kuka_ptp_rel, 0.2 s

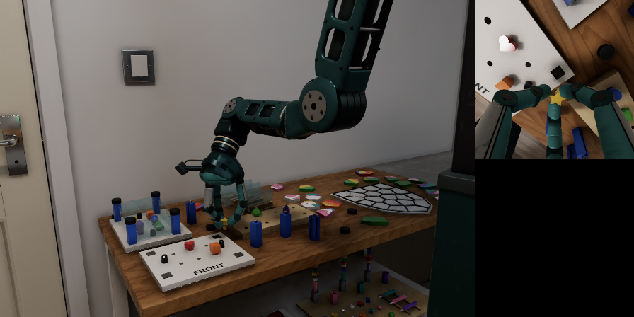R joints 2 9 81 39 -99 78, 413 58 61, 0 -1 -100, 23 -97 1, 14, tips 0 -15 152, 13 8 152, -13 7 152. Torso joints 806. Base. Camera -234 516 381, 77 -60 -22, -62 -78 -3

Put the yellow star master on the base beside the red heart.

PTP_REL {A1 -5.58, A2 2.84, A3 -3.87, A4 -2.46, A5 -5.28, A6 -8.71}
GRIP(0.0)
